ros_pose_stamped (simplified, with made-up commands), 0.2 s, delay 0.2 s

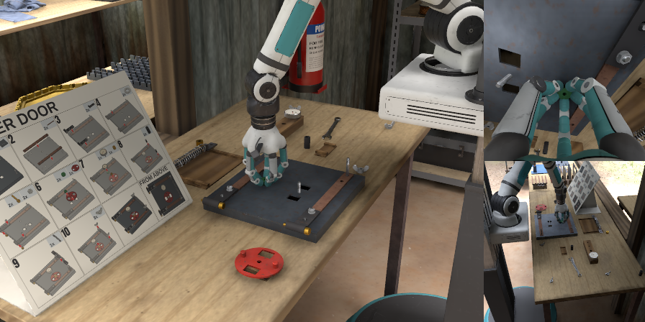R 406 321 43, 1 -5 -100, 82 -58 4, 21, tips 0 -17 146, 16 -4 146, 11 16 147, -11 15 147, -17 -5 147. Base. Camera -212 1397 704, 48 -76 -44, -85 -52 -3
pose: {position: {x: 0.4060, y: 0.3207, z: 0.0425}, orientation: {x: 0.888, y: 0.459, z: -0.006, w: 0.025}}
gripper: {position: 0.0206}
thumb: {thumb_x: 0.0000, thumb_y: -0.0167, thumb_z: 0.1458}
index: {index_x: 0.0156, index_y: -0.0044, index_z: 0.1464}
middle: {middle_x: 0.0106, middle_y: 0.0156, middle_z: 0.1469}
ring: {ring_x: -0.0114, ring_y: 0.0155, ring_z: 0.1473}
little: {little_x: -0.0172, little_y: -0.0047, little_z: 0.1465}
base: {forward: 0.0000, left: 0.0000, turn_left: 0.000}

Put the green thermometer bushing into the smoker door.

pose: {position: {x: 0.4076, y: 0.3191, z: 0.0423}, orientation: {x: 0.888, y: 0.460, z: -0.001, w: 0.003}}
gripper: {position: 0.0055}
thumb: {thumb_x: 0.0000, thumb_y: -0.0057, thumb_z: 0.1400}
index: {index_x: 0.0018, index_y: -0.0005, index_z: 0.1384}
middle: {middle_x: 0.0016, middle_y: 0.0000, middle_z: 0.1375}
ring: {ring_x: -0.0019, ring_y: 0.0007, ring_z: 0.1376}
little: {little_x: -0.0031, little_y: 0.0000, little_z: 0.1385}
base: {forward: -0.0001, left: 0.0001, turn_left: 0.000}
